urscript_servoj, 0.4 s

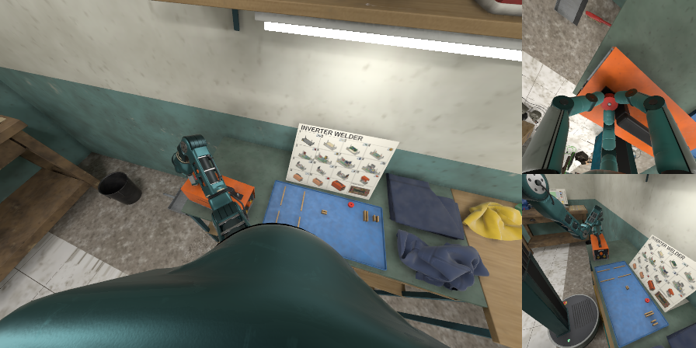R joints -40 33 84 29 -88 138, 434 373 146, 0 1 -100, -3 -100 -1, 19, tips 0 -17 151, 16 9 150, -16 9 150. Torso joints 743. Base. Camera 99 14 804, 53 10 -84, 19 -98 0
servoj([-0.7058, 0.5702, 1.4723, 0.5029, -1.5321, 2.4166])
rq_move(222)
set_thumb([0.000, -0.017, 0.151])
set_index([0.016, 0.009, 0.150])
set_middle([-0.016, 0.009, 0.150])
set_torso([0.743])
set_base([0.000, 0.000, 0.0000])

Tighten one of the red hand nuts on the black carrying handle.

servoj([-0.7295, 0.5415, 1.5321, 0.3853, -1.4765, 2.6082])
set_thumb([0.000, 0.012, 0.132])
set_index([-0.019, -0.011, 0.121])
set_middle([0.019, -0.011, 0.121])
